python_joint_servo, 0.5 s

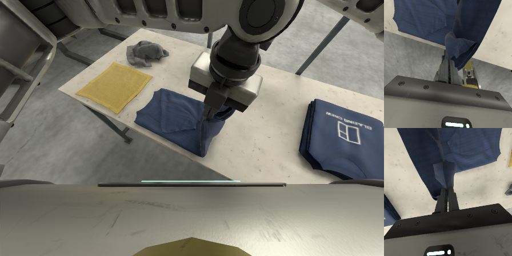R joints 87 39 -77 98 91 -94 -95, 467 -133 1084, 5 14 -99, 43 89 15, 5. L joints 96 1 -85 110 97 -101 83, 284 -43 1082, 5 13 -99, -43 -89 -14, 2. Torso joints 484. Base. Head 0 62. Camera 104 0 1338, 47 0 -88, 0 -100 0
right.servo_j([1.523, 0.677, -1.337, 1.715, 1.588, -1.634, -1.659])
right.gripper.move(0.005)
left.servo_j([1.673, 0.025, -1.477, 1.912, 1.691, -1.764, 1.450])
left.gripper.move(0.002)
torso.move(0.484)
base.move(0.000, 0.000, 0.000)
head.move(-0.001, 1.082)

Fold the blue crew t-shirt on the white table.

right.servo_j([1.532, 0.796, -1.347, 1.798, 1.601, -1.619, -1.613])
right.gripper.move(0.006)
left.servo_j([1.678, -0.046, -1.479, 1.863, 1.676, -1.762, 1.398])
left.gripper.move(0.000)
base.move(0.000, 0.000, 0.060)
